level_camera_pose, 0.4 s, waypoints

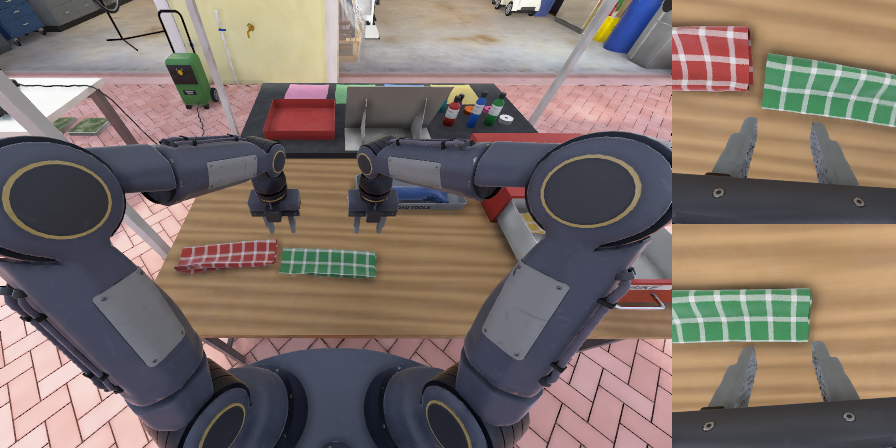R 84 517 395, 0 100 0, 100 0 1, 48. L -139 517 396, 1 100 0, 100 -1 1, 45. Base. Head 0 52. Camera 693, 0 78 62, 100 0 0
R521629349500600500600500501048 L465629349501600500600499501045 B500500500 E500500

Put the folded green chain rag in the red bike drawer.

B500511500
